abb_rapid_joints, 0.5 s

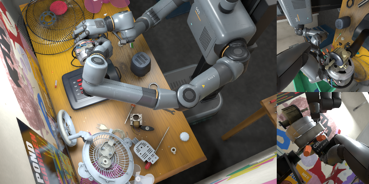R joints 33 12 -24 110 -27 -55 30, 678 -88 394, 84 -8 -54, 54 18 82, 0, tips 15 43 123, 24 48 124, 6 48 121, -14 43 56. L joints 87 42 -56 50 -42 93 21, 623 -3 441, 36 -79 -49, 93 25 28, 5, tips 17 -31 108, 25 -61 109, 6 -44 75, -13 -40 67. Torso joints 594. Base. Camera 675 587 1384, -16 -35 -93, -94 33 4
T_ROB_R: MoveAbsJ [33.1,12.1,-23.5,110.3,-26.7,-54.6,30.0], vmax, fine, tool0;
T_ROB_R: g_MoveTo 0.0;
T_ROB_R: Set_thumb [15.0,42.8,122.6];
T_ROB_R: Set_index [23.6,48.4,124.2];
T_ROB_R: Set_middle [5.6,47.5,121.3];
T_ROB_R: Set_ring [-13.6,43.2,56.2];
T_ROB_L: MoveAbsJ [86.7,41.5,-56.4,50.3,-42.2,93.1,21.1], vmax, fine, tool0;
T_ROB_L: g_MoveTo 4.6;
T_ROB_L: Set_thumb [17.2,-31.1,107.6];
T_ROB_L: Set_index [25.2,-60.7,109.4];
T_ROB_L: Set_middle [5.6,-43.6,75.0];
T_ROB_L: Set_ring [-13.1,-40.3,66.9];
Set_torso [594.5];
Set_base [0.0,0.0,0.0];

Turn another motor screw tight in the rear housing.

T_ROB_R: MoveAbsJ [33.0,12.3,-23.6,110.7,-26.6,-54.8,29.8], vmax, fine, tool0;
T_ROB_R: g_MoveTo 0.2;
T_ROB_R: Set_thumb [20.0,69.1,110.3];
T_ROB_R: Set_index [21.6,24.4,110.8];
T_ROB_R: Set_middle [5.6,39.7,116.1];
T_ROB_R: Set_ring [-13.4,42.6,56.5];
T_ROB_L: MoveAbsJ [86.1,38.4,-55.7,45.0,-38.6,96.6,18.9], vmax, fine, tool0;
T_ROB_L: g_MoveTo 0.0;
T_ROB_L: Set_thumb [17.2,-35.2,107.6];
T_ROB_L: Set_index [23.9,-51.8,108.6];
T_ROB_L: Set_middle [5.6,-43.6,75.2];
T_ROB_L: Set_ring [-13.2,-40.3,67.1];
Set_base [-0.1,0.0,0.0];
